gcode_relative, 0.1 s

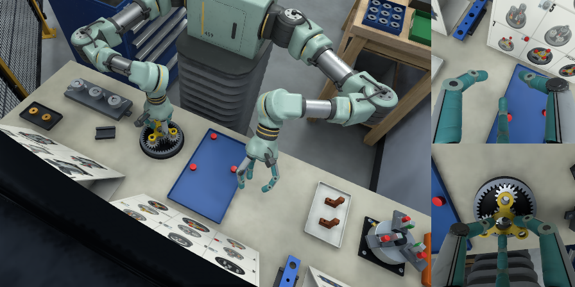R 443 -48 89, 0 0 -100, -61 -79 0, 36, tips 0 -25 146, 26 14 147, -20 10 147. L 523 320 158, 57 12 -82, 70 -60 40, 62, tips 0 39 146, 33 -20 147, -33 -20 146. Base. Camera 886 322 896, -50 -18 -85, -44 89 7

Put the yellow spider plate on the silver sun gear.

T1 G91 G1 X0.1 Y0.2 Z-2.2 A0.0 B0.0 C0.0 S21.1
T2 G91 G1 X0.0 Y0.0 Z0.0 A0.0 B0.0 C0.0 S62.1
